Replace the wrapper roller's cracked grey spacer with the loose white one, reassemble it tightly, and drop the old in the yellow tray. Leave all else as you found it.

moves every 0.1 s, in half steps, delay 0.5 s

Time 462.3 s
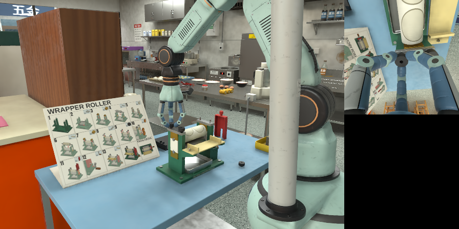C516 R501572486500600500489500401020t500482646i516508646m485509646e554456443

R500500502500610500500
R500500502500610500500
R500500502500610500500
R500500502500614500500
R500500502502612500500
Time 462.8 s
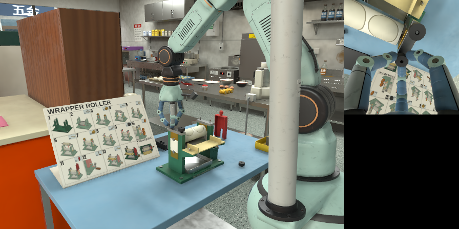C516 R501572486500600500405500470020t500483646i516508646m485509646e554456443

R500500502502610500500
R500500502500610500500
R500500502500610500500
R500500502500612500500
R500500500502608500500i490496495m507493496
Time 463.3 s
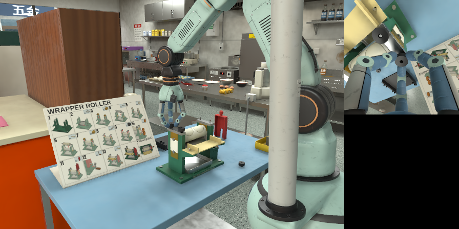C516 R501572486500600501425500567020t500482646i516508646m484509646e554456443

R500500500502610500500
R500500500500612500500
R500500502500610500500
R500500500502612500500
R500500500502610500500t500510496i492493495m509494495
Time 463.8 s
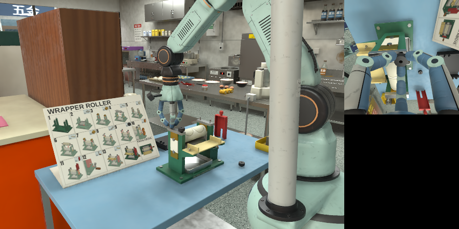C516 R501572486501600500508500600020t500481646i515508646m484508646e554456443

R500500500500612500500
R498500501500610500500t500507497i494495497m507495497
R498500501500608500500t500502499i498498499m502498499
R498500500502602500500t500498500i501500500m499500500
R500500502502566500500t500496500i502501500m497500500
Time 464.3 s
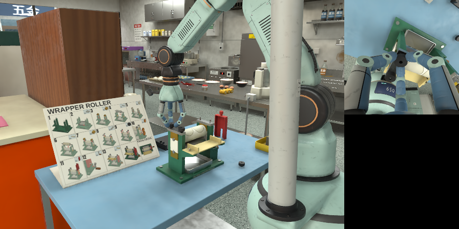C516 R501572486500600500590500543020t500482646i514509646m483508646e554456444

R500502502500524500500t500495500i503502500m496501500
hold
R500500500i502502500
R500500500500490500500i502501500m500501500
R500500500500452500500i502501500
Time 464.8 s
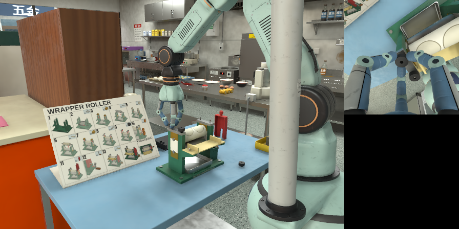C516 R501572486500600500590500457024t500481646i516510646m481510647e554456443

R500500500500412500500i502500500m501501500
R500500500500392500500t500499500
R500500500500390500500m500501500
R500500500500388500500
R500500500500386500500
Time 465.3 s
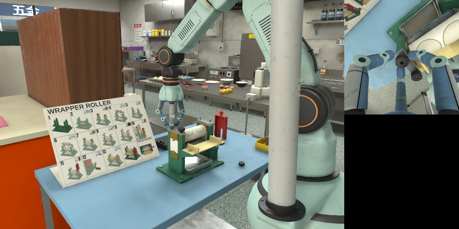C516 R501572486500600499597500477031t500477646i519512646m479511647e554456444

R500500500500390500500
R500500500498390500500
R500500500498388500500
R500500500500388500500
R500500498500388500500
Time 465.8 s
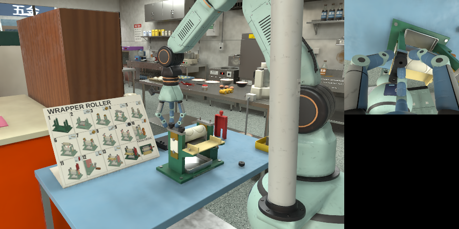C516 R501572486500600500576500565032t500476646i520512646m479512647e554456444

R500500498500388500500
R500500500500390500500
R500500502500388500500
R500500500498390500500
R500500500498390500500
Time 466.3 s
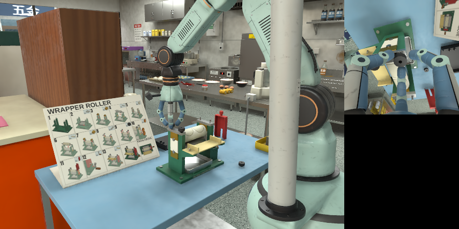C516 R501572486500600500472500596032t500476646i520512646m479512647e554456443

R500500500500390500500
R500500500500388500500
R500500500500390500500
R500500500500388500500
R500500500500388500500
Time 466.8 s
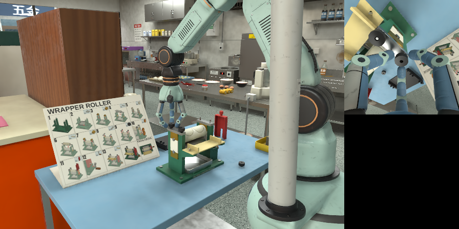C516 R501572486500600500406500534032t500476646i520512646m479512647e554456443

R500500500500388500500
R500500500500390500500
R500500500500390500500
R500500500500388500500
R500500500500390500500t500504500i496498500m505498500
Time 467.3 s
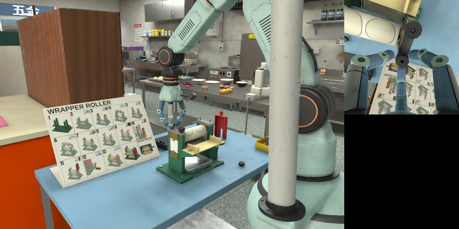C516 R501572486499600500431500428032t500476646i520512646m479512647e554456443

R500500500500390500500
R500500500500398500500t500504500i496498500m505497500
R500500500500434500500t500504500i496498500m505497500
Rt500504501i500499500m500500499
Rt500504501i501500500
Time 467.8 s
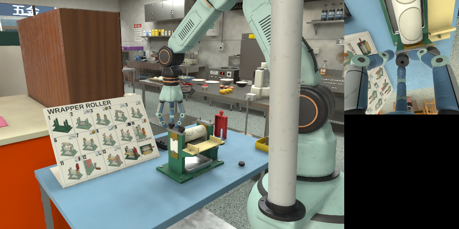C516 R501572486500600500527500404028t500478646i519511646m481511647e554456444

Rt500500499i497498499m504498499
R500500500500508500500t500503498i492496497m509495497
R500500500500546500500t500506496i488493495m513492495
R500500500500588500500t500508496i488493494m513492493
R500500502502608500500i488495495m512492494
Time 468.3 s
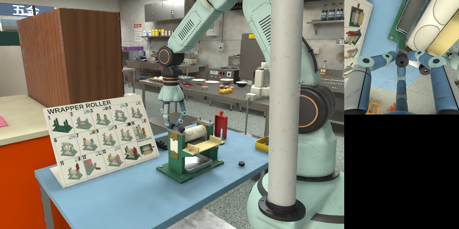C516 R501572486500600500563500422023t500482647i518510647m482510647e554456444

R500500502502612500500
R500498502500612500500i488496494
R500498502500612500500i487496494
R498500501500612500500
R498500501502612500500
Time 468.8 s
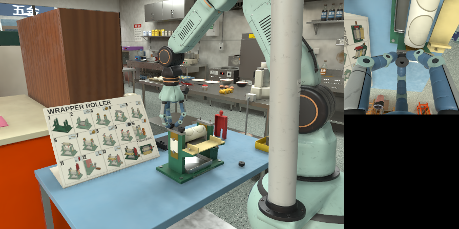C516 R501572486500600500503500400019t500483646i517508647m485509647e554456443

R498498501502610500500
R498498501500612500500
R498500501500614500500
R498500501500610500500
R498500501502612500500
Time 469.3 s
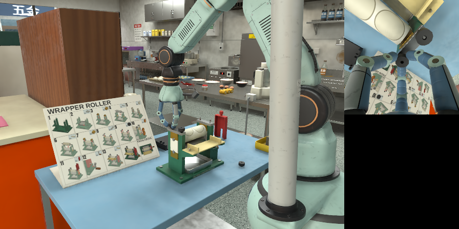C516 R501572486500600501415500447019t500483646i517508647m485509647e554456443

R499500504502612500500i487498495m510493495
R499498504500610500500
R500498502500612502500
R500500502502612500500
R500500502502612500500
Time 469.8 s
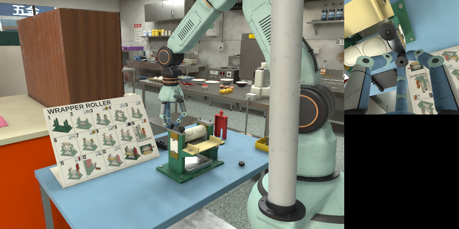C516 R501572486501600500408500539020t500482646i517508646m485508647e554456443

R500500502500612500500
R500500502500612500500
R500500502500612500500
R500500502502610500500
R501500502502612500500
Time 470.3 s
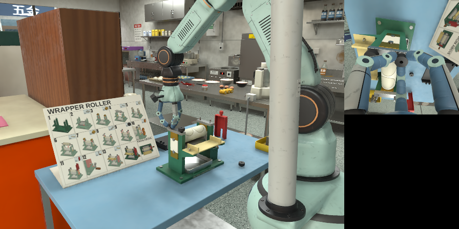C516 R501572486501600500497500600020t500482646i515508646m484507647e554456443

R500500502500612500500
R500500500500610500500
R500500500502610500500t500506498i493498497m510496496
R500500500502612500500t500502500i498499499m504498499
R500498500500604500500t500498500i501500500m499500500
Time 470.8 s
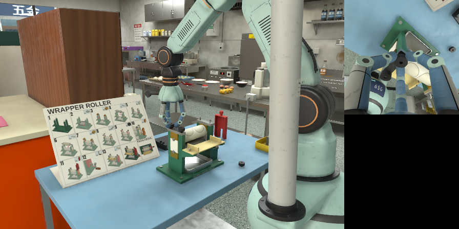C516 R501572486500600500585500552020t500482646i514509646m483507647e554456444

R500500502500566500500t500496500i502501500m497501500
Rt500495500i503502500m496501500
R500500500t500497500m497501499
R500500498500500500500
Ri502501500m498501500
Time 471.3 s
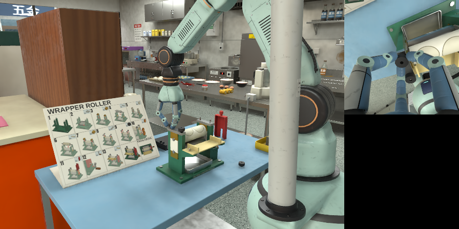C516 R501572486500600499593500464022t500482646i516509647m482508648e554456444

R500500500500492500500t500499500m499502500
R500500502500454500500m500502500
R500500500500412500500
R500500500500392500500i501500500m501501500
R500500500500388500500t500499501
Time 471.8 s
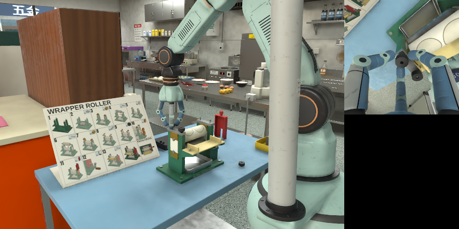C516 R501572486500600499589500455030t500478646i519511647m478510647e554456444

R500500500500388500500
R500500500498388500500t500499500
R500500500498388500500
R500500500500390500500
R500500500500388500500
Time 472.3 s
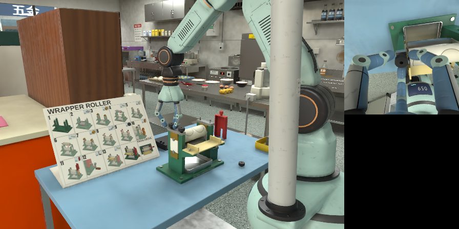C516 R501572486500600500593500538032t500476647i521512647m479512647e554456444

R500500500500388500500
R500500500498390500500
R500500500498390500500
R500500500500390500500
R500500500500388500500
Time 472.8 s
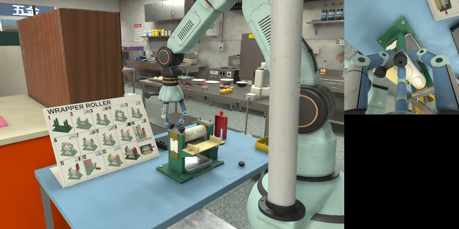C516 R501572486501600500513500599032t500476646i521512647m479512647e554456444

R500500500500388500500
R500500500500390500500
R500500500500386500500
R500500500498390500500
R500500500498390500500
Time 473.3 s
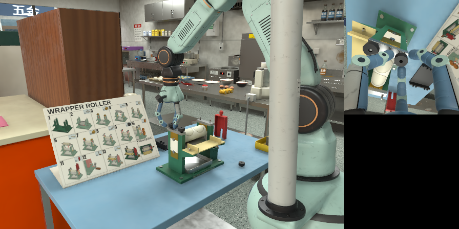C516 R501572486500600500428500569032t500476646i521512647m479512647e554456443

R500500500500390500500
R500500500500390500500
R500500500500390500500
R500500500500390500500
R500500500500390500500
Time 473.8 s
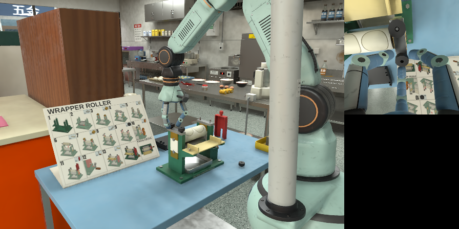C516 R501572486500600500407500462032t500476646i521512647m479512647e554456444

R500500500500388500500
R500500500500388500500t500504500i495498500m505497500
R500500500500388500500
R500500500500396500500t500504501i495498500m505497500
R500500500500436500500t500504500i495497499m505497499
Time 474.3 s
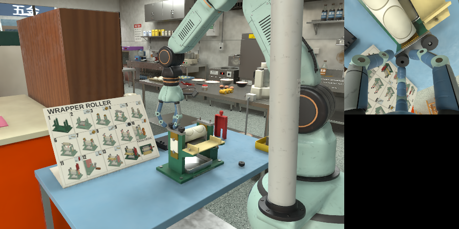C516 R501572486500600500485500401032t500476646i521512647m479512647e554456444

R500500500500478500500t500505500i495497499m501499499
Rt500506499i500499499m501500499
Rt500502499i497498498m504499498
R500500500500508500500t500504497i493495496m510496496
R500500500500546500500t500507496i488493494m514493494
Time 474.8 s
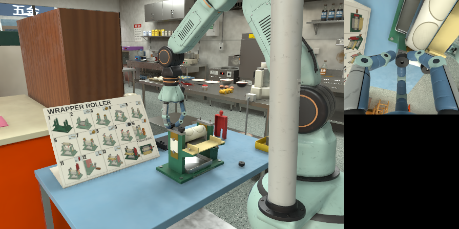C516 R501572486500600500561500420023t500480647i516510647m483509647e554456444

R500500500500588500500t500508496i488492494
R500498502502610500500i487494494
R500498502502612500500
R500498500500612500500i487495494
R500498500500612500500m511492494
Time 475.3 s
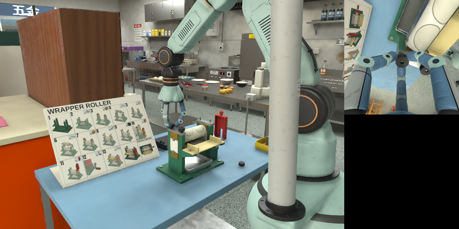C516 R501572486500600500551500414020t500483646i516509646m484509647e554456444

R500500500500610500500
R500498500502614500500
R498498501500612500500
R498500501500612500500i486496494
R498498501500612500500
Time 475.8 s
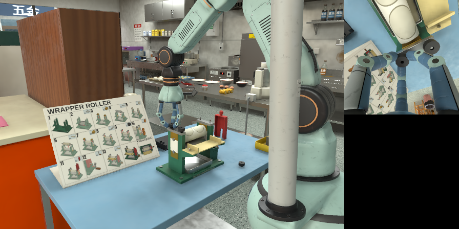C516 R501572486500600500452500412019t500483646i516509647m485509647e554456443

R498498501502612500500m510494495
R498500501502614500500
R498498501500612500500
R498498501500612500500
R500500502502612500500
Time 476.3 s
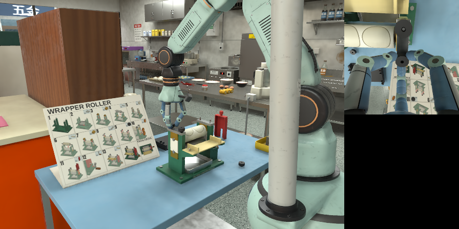C516 R501572486500600500400500508019t500482646i516508646m485507646e554456444

R500500502502612500500
R500498502501612502500
R499498504500610502500
R500500502500610500500t500510496m512496494
R500500502500612500500
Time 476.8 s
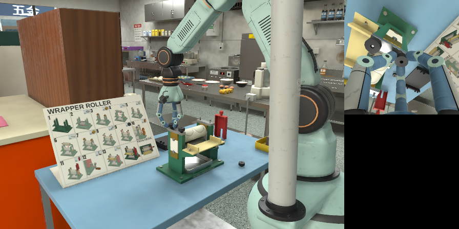C516 R501573486501600500457500591019t500482646i515508646m484507647e554456444

R500498502502612500500
R499498504502612500500
R499500504500610500500
R500500502500610500500
R501500502500614500500t500506497i491496496m510497495
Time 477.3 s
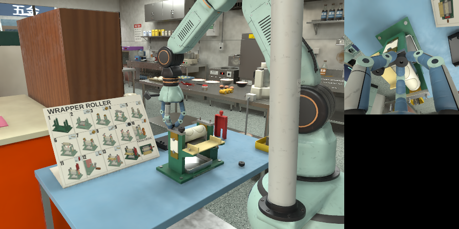C516 R501573486500600499548500588019t500482646i515509646m484507647e554456444

R501498502502612500500t500502499i497498499m504499499
R501498502502604500500t500498500i501500500m499500500
R500500500500566500500t500496500i503501500m497501500
R500500500500524500500t500495500i504503499m496501499
hold
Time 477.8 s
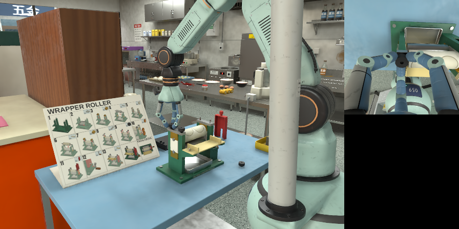C516 R501573486500600499600500503019t500483646i514510646m483508647e554456444

Ri503502500m497501500
R500500500500492500500t500499500m499502500
R500500500498454500500
R500500500498412500500
R500500500500392500500i501500500m501501500
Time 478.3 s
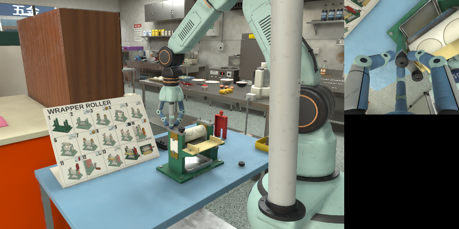C516 R501572486499600500589501454028t500477646i518511646m479510647e554456444

R500500500500390500500
R500500500500388500500
R500500500500390500500
R500500500500388500500
R500500500500388500500
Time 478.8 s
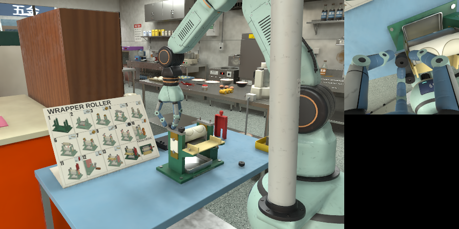C516 R501572486500600499598500518031t500477646i520512646m479512647e554456444

R500500500500388500500
R500500500500390500500
R500500500498390500500
R500500500498388500500
R500500500500388500500
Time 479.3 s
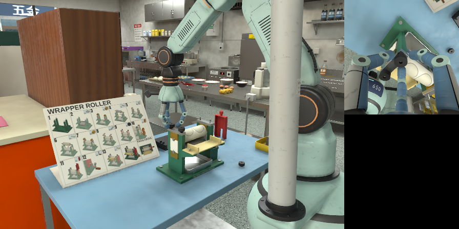C516 R501572486500600500534500594032t500477646i521512646m479512647e554456444

R500500500500388500500
R500500500500388500500
R500500500500392500500
R500500500500390500500
R500500500500386500500
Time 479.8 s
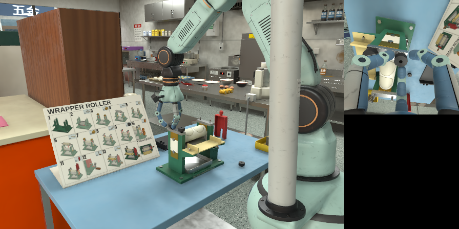C516 R501573486500600500444500583032t500477646i521512646m479512647e554456444

R500500500500388498500
R500500500500390498500
R500500500498390500500
R500500500498390500500
R500500500500390500500
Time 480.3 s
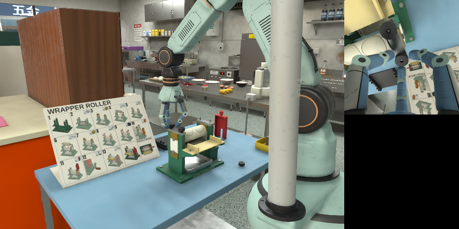C516 R501573486499600501402500482032t500477646i521512646m479512647e554456443

R500500500500388500500
R500500500500388500500
R500500500500390500500t500504500i497498500m504497500
R500500500500390500500
R500500500500398500500t500504500i497498500m504497500
